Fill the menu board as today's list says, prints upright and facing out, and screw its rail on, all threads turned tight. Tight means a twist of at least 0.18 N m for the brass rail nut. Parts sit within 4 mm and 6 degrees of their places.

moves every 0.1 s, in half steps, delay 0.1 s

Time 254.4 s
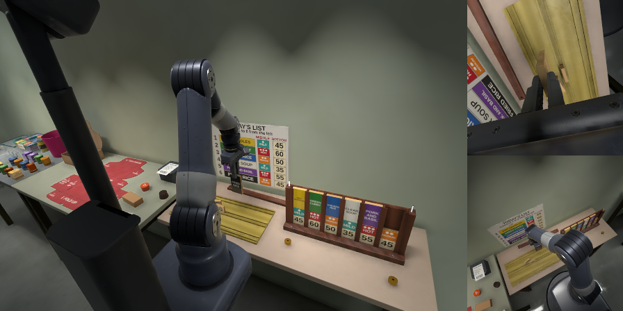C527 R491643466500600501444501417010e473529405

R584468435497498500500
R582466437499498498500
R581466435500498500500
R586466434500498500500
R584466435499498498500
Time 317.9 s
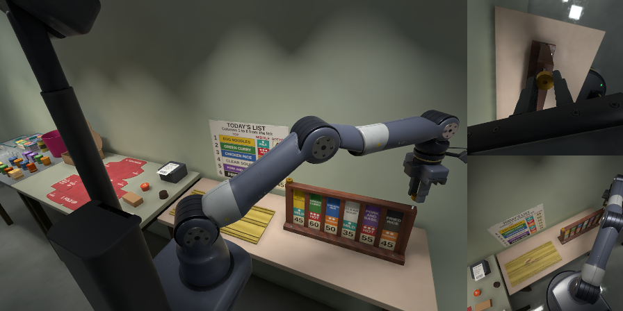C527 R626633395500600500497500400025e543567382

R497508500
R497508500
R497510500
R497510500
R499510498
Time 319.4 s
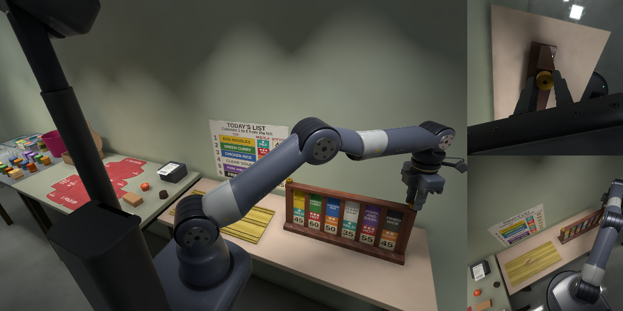C527 R626640395500600500497500400025e543568382

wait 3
R499498498499544498500
R499498498499590498500
R499498498499608498500
R499498498499610498500
R499498498499612498500
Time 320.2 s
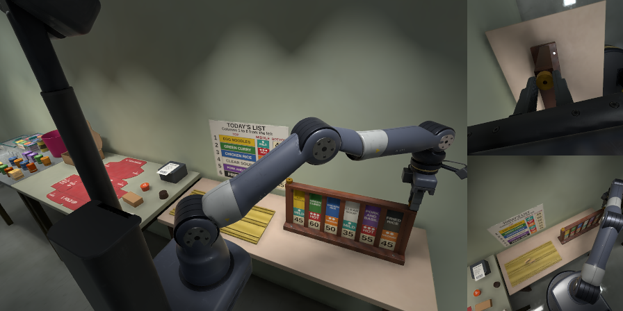C527 R626640395500600500448500415025e543568382

R498498497499610498500
R498498497499610498500
R498498497499610498500
R496498498499612498500
R496498498499610498500
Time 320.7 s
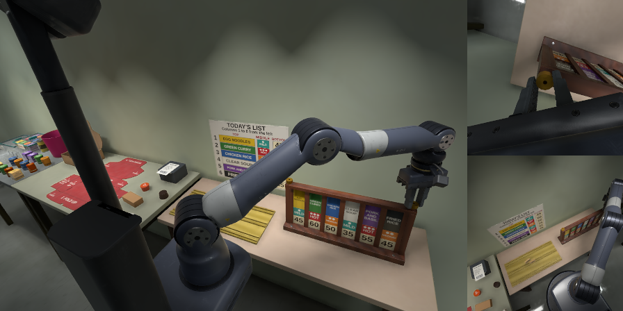C527 R626640395499600500400499502025e543568382

R496498498499610498500
R496498498499610498500
R496498498499610498500
R496498498499610498500
R496498498499610498500
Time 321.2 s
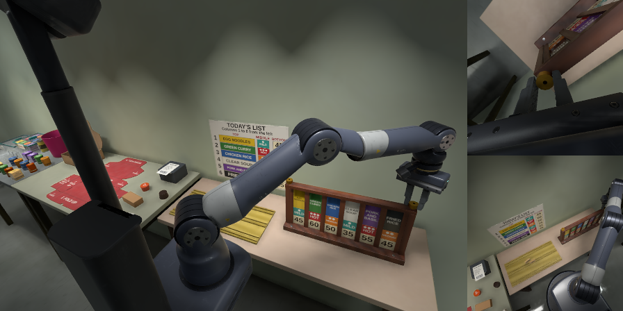C527 R626640395499600500450499586025e543568382

R496498498499612498500
R496498498499610498500
R496498498499612498500
R496498498499610498500
R497498500499610498500
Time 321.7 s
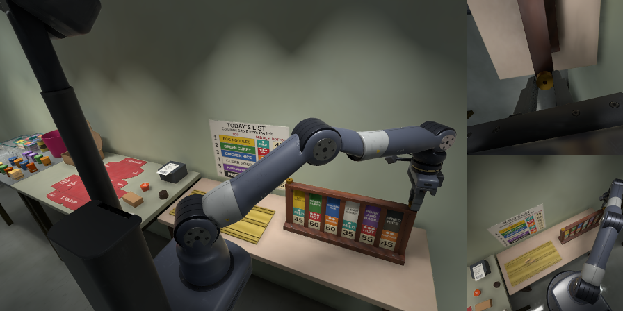C527 R626640395499600501548500588025e543568382

R497498500499608498500
R497498500499610498500
R497498500499612498500
R497498500499610498500
R497498500499610498500
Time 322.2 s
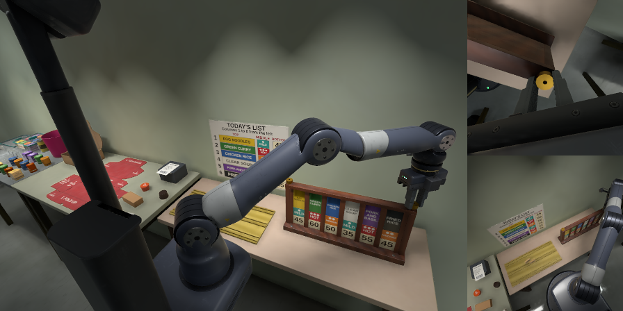C527 R626640395499600501600501504025e543568382

R497500500499610498500
R497500500499612498500
R497500500499602498500
R497500500499562498500
R497498500499522498500
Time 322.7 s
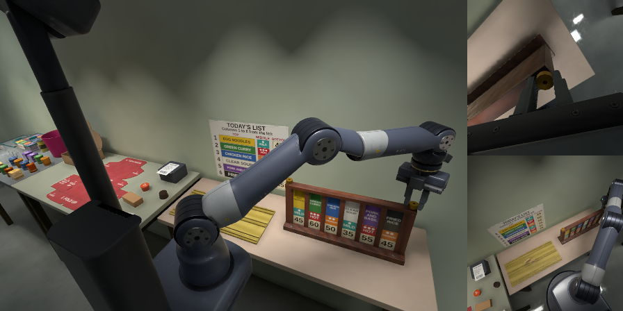C527 R626640395500600501556501417025e543568382

hold
hold
R499500498499500498510
R499500498499500498508
hold
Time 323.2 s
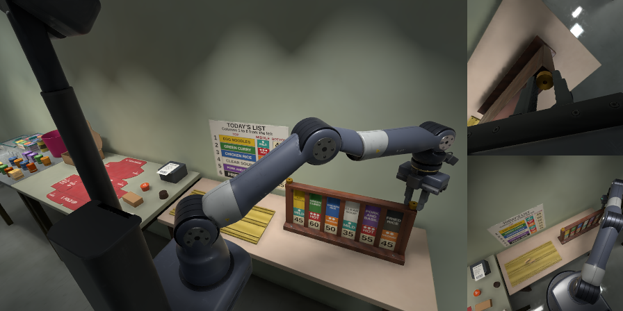C527 R626640395500600501547501412027e543568382

hold
R497496500500492500512
R497496500500454500500
R497498500500414500500
R497498500500394500500
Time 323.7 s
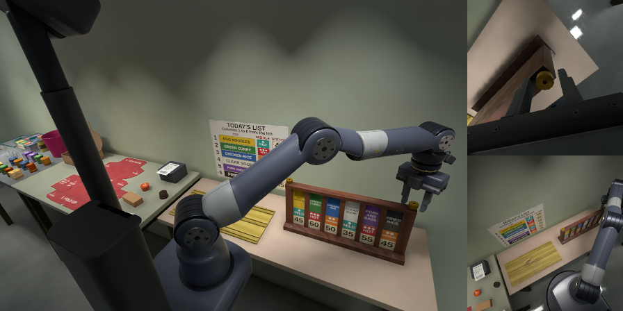C527 R626640395500600500560500420045e543568382

R498498501500390500500
R500498500500392500500
R499500498500390500500
R497498500500392500500
R497498500500390500500
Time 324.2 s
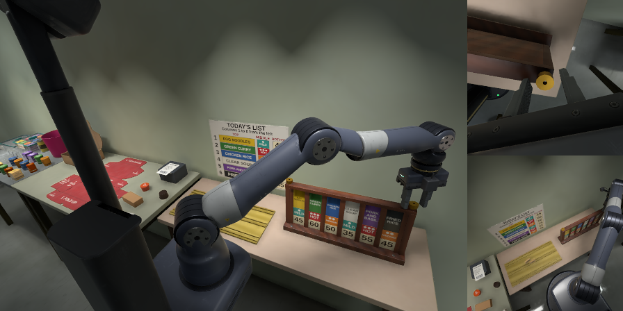C527 R626640395500600501600500508045e543568382

R497498500498390501500
R497498500498388501500
R497498500500390500500
R497498500500390500500
R499498498500392500500
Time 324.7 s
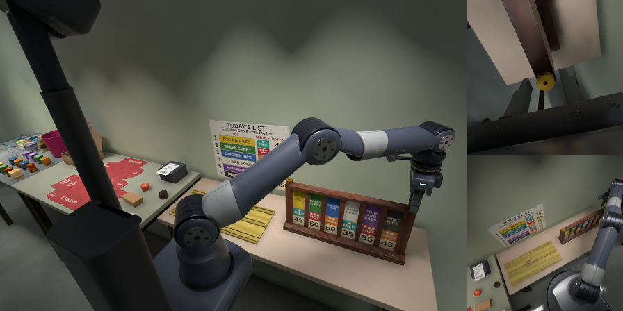C527 R626640395499600500544500590045e543568382

R497498500500390500500
R497498500500390500500
R497498500498390501500
R499500498498392501500
R500500500500392500500
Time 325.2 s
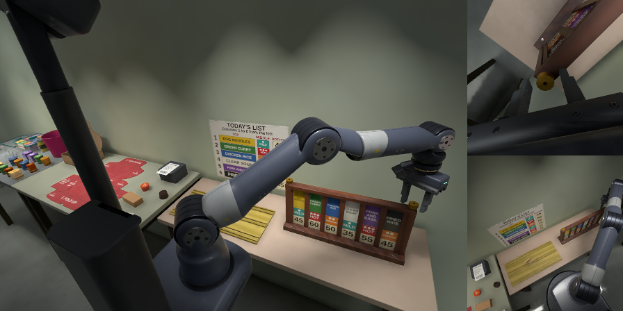C527 R626640395499600500438500578045e543568382

R497498500500390500500
R497496500500392500500
R497496500500392500500
R499498498500390500500
R499500498500392500500
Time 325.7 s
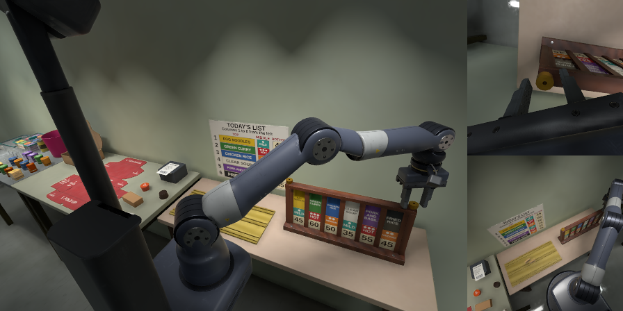C527 R626640395499600500401500488045e543568382

R497500500500388500500
R497498500500390500500
R498496501500390500500
R498498501500392500500
R497500500500400500500
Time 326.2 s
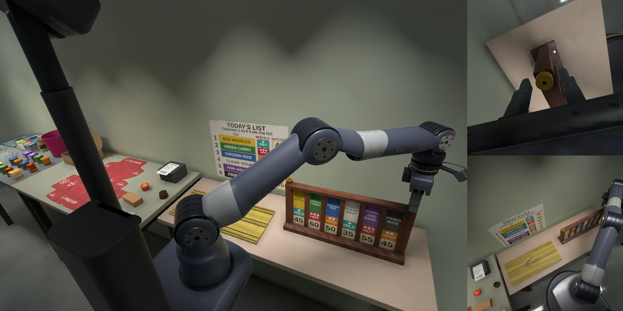C527 R626640395500600500451500413045e543568382

R499498498500436500500
hold
hold
R497498500499500498460
R497498500499500498460
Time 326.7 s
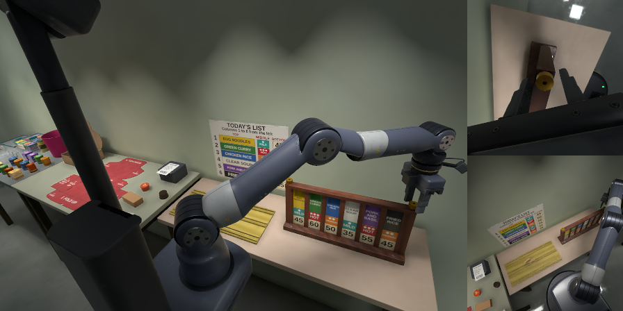C527 R626640395499600500497500400045e543568382

R497498500500500500460
R497498500500500500466
hold
hold
R499498498500508500500
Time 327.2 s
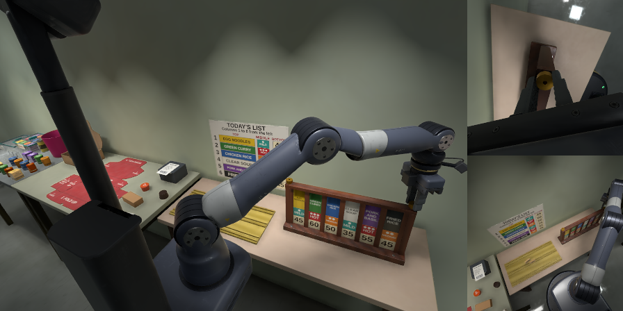C527 R626640395500600500498500400024e543568382

R499498498500546500500
R499498498500586500500
R499498498500606500500
R499498498500612500500
R499498498500610500500
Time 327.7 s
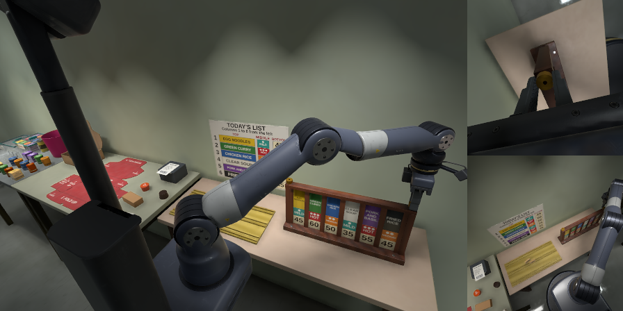C527 R626640395499600500438500421024e543568382

R497498500500610500500
R496500498499610498500
R496500498499610498500
R498500497499612498500
R498500497499610498500
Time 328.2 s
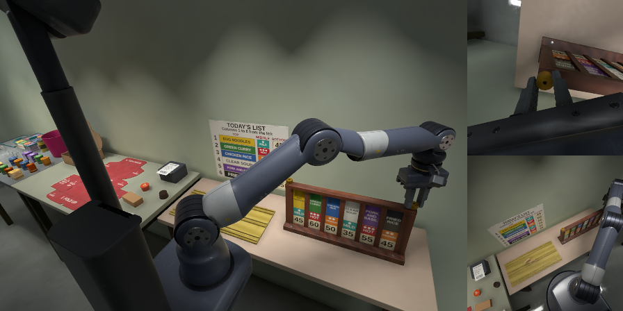C527 R626640395499600500401499512024e543569382

R496500498499610498500
R496500498499610498500
R496500498499610498500
R496500498499610498500
R496500498499610498500
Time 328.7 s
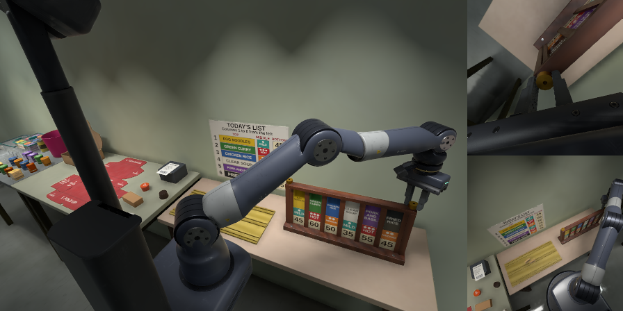C527 R626640395499600501460499591024e544569382

R496500498499610498500
R496500498499610498500
R496500498499612498500
R496500498499610498500
R497500500499608498500
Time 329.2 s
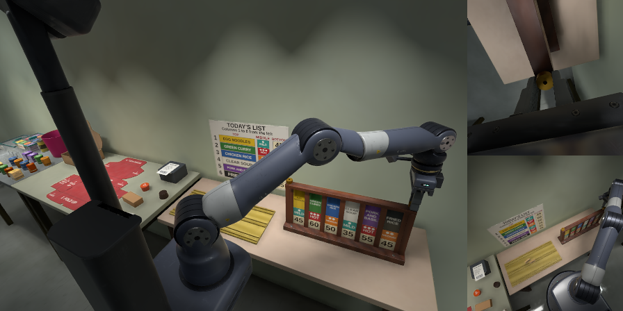C527 R626640395499600501558499582024e543568382

R497500500499610498500
R497500500500612500500
R497500500500612500500
R497500500500608500500
R497500500500610500500
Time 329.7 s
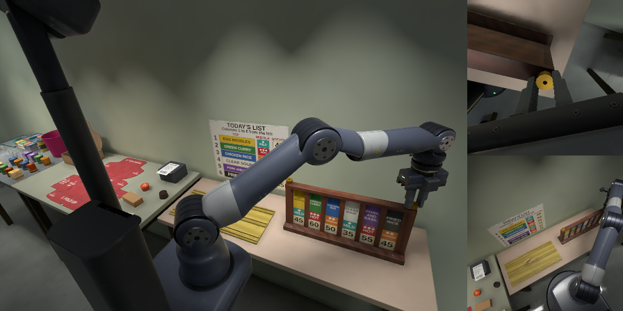C527 R626640395500600501600500493024e543568382

R497500500500610500500
R497500500500610500500
R497500500500604500500
R497500500500564500500
hold
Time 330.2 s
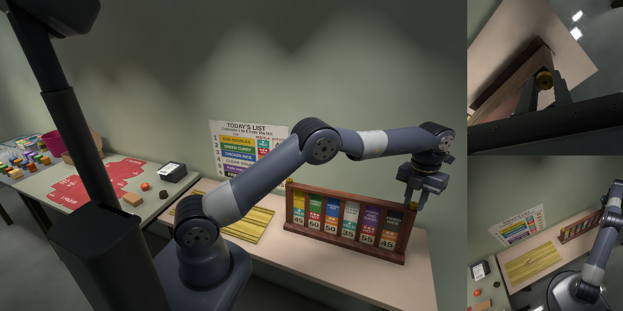C527 R626640395500600501551500414024e543568382

R497500500500504500500
hold
hold
R497500500500500500510
R497500500500498500509
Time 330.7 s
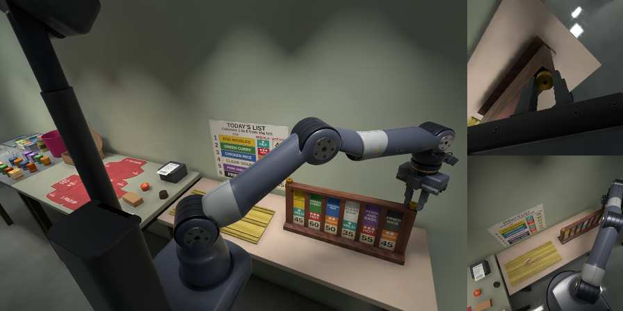C527 R626640395500600500547500412025e543568382

hold
hold
R499496498500494500512
R499498498500456500500
R499498498500414500500
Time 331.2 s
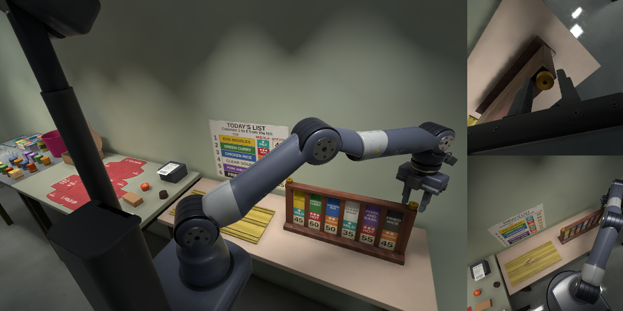C527 R626640395500600500553501415042e543568382

R497498500500394500500
R497498500500392500500
R498498501500392500500
R498498501500388500500
R497498500500390500500
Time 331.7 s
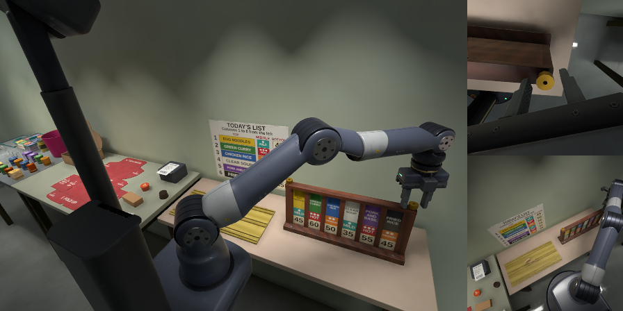C527 R626640395500600501600500497045e543568382

R497498500500392500500
R499498498500390500500
R499498498500390500500
R497498500500390500500
R497498500500392500500
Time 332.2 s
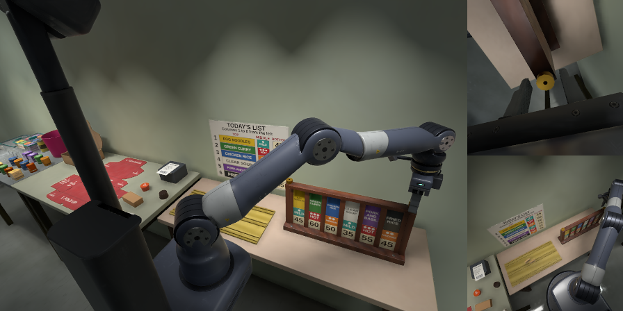C527 R626640395500600501554500584045e543568382

R497498500498390501500
R497500500498390501500
R497500500500392500500
R499498498500390500500
R499496498500392500500
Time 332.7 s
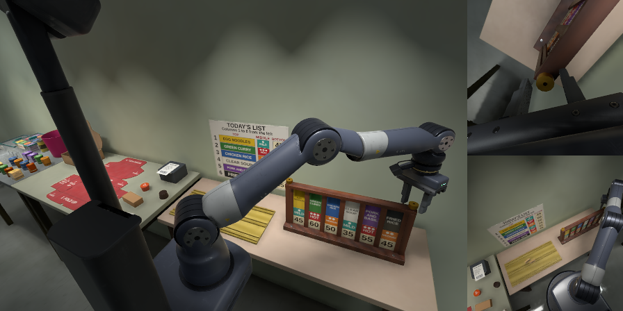C527 R626641395499600500455499590045e543568382

R497498500500392500500
R497498500500390500500
R497498500500392500500
R498498501500390500500
R500498500500390500500
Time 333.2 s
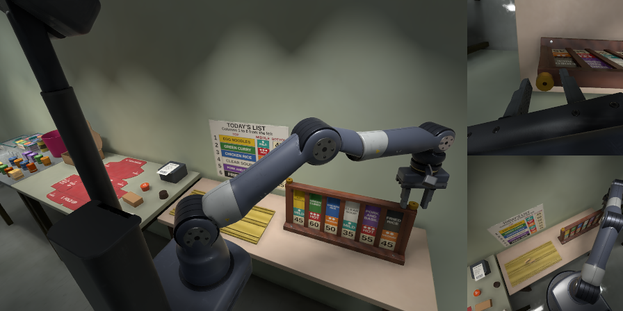C527 R626641395499600500400499508045e543568382

R499498498498392501500
R497498500500390500500
R497498500500390500500
R499498498500392500500
R497500500500390500500
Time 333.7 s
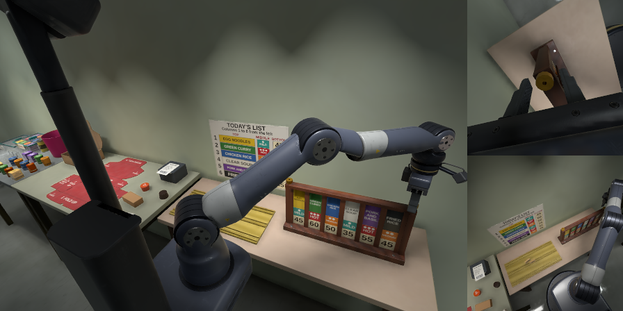C527 R626640395499600500441500419045e543568382

R497498500500396500500
R497496500500436500500
R497498500500478500500
hold
R500498500500500500460
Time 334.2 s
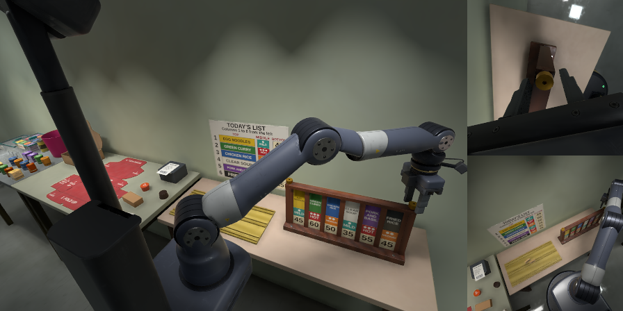C527 R626641395499600500497500400045e543568382

R500498500500500500460
R497500500500500500460
R497498500500502500465
hold
hold
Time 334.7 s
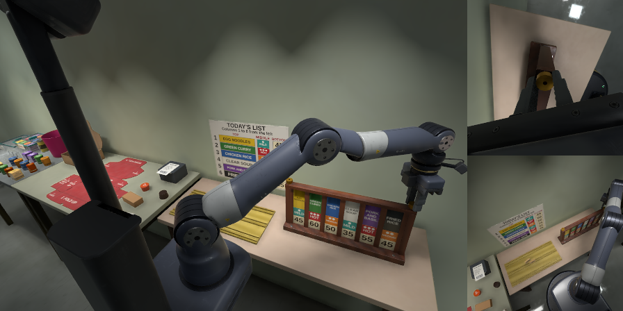C527 R626641395499600500496500400024e543569382

R499496498499506498500
R499498498500544497500
R499498498500586497500
R499498498499606498500
R499498498499608498500
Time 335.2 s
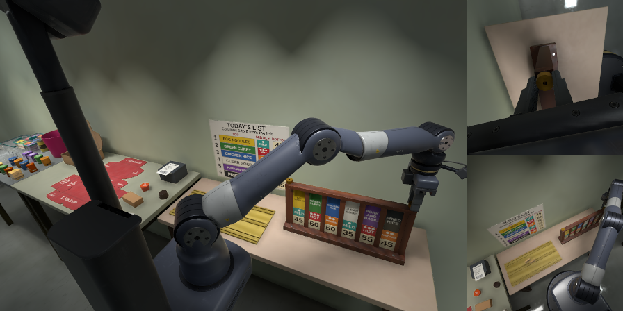C527 R626641395499600500455500411024e543568382

R499498498499610498500
R499498498499610498500
R498498497499610498500
R498498497499610498500
R496498498499608498500
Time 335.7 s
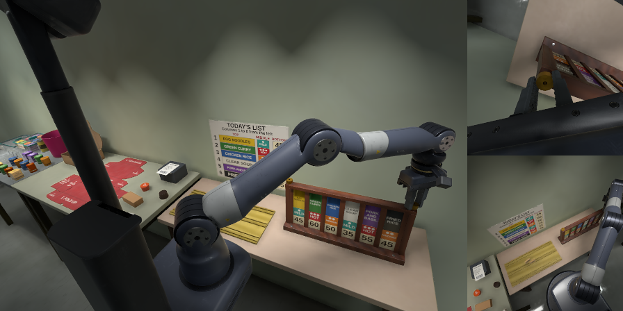C527 R626641395499600500400499493024e544569382

R496498498499610498500
R496498498499608498500
R496498498499608498500
R496498498499608498500
R496498498499608498500
